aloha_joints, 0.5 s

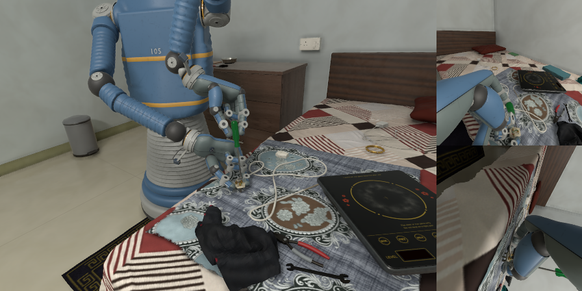R joints 52 -11 79 56 -69 -1 -133, 587 443 24, 73 56 -40, -64 76 -11, 20, tips 26 42 198, 28 105 200, 11 72 101, -19 69 90. L joints 123 9 16 121 86 66 45, 557 433 215, 50 27 -83, 50 -87 2, 5, tips 25 -53 198, 29 -95 201, 11 -72 101, -19 -69 90. Torso joints 150. Camera 1341 551 518, -89 -20 -41, -19 98 -6
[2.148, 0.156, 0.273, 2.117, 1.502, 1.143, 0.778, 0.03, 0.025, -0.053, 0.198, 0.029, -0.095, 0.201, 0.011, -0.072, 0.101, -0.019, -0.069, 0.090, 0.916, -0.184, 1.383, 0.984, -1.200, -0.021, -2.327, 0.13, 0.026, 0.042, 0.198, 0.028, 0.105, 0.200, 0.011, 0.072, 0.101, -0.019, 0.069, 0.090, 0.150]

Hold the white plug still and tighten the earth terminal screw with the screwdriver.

[2.125, 0.244, 0.353, 1.922, 1.839, 1.193, 0.769, 0.00, 0.028, -0.065, 0.195, 0.031, -0.083, 0.197, 0.011, -0.072, 0.101, -0.019, -0.069, 0.090, 0.915, -0.184, 1.384, 0.984, -1.200, -0.021, -2.327, 0.04, 0.027, 0.053, 0.196, 0.029, 0.095, 0.198, 0.011, 0.072, 0.101, -0.019, 0.069, 0.090, 0.150]
